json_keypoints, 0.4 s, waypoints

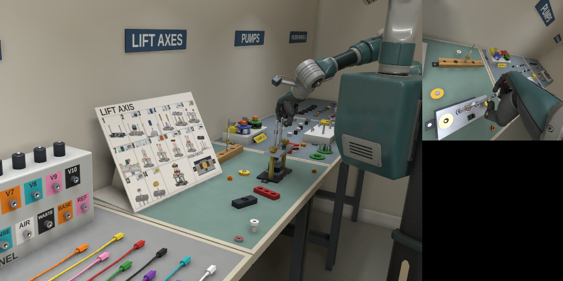R 486 -101 174, 6 0 -100, 94 -34 6, 11, tips 17 28 106, 18 66 107, 6 43 74, -10 39 65, -22 39 59. Base. Camera -512 930 504, 78 -57 -27, -58 -81 5
{"arm": {"points": [478.4, -100.2, 293.4, 471.1, -95.3, 172.7, 500.3, -106.0, 174.6], "thumb": [17.3, 28.5, 106.3], "index": [18.0, 65.9, 107.4], "middle": [6.0, 43.5, 73.8], "ring": [-9.8, 39.2, 65.0], "little": [-21.6, 39.1, 59.2]}, "base": [0.0, 0.0, 0.000]}

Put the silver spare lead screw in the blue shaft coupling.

{"arm": {"points": [480.9, -99.6, 319.2, 473.6, -94.7, 198.5, 502.8, -105.4, 200.3], "thumb": [17.3, 28.7, 106.2], "middle": [5.8, 43.7, 73.7], "ring": [-9.8, 40.2, 65.9], "little": [-21.6, 39.1, 59.1]}, "base": [0.0, 0.1, 0.000]}
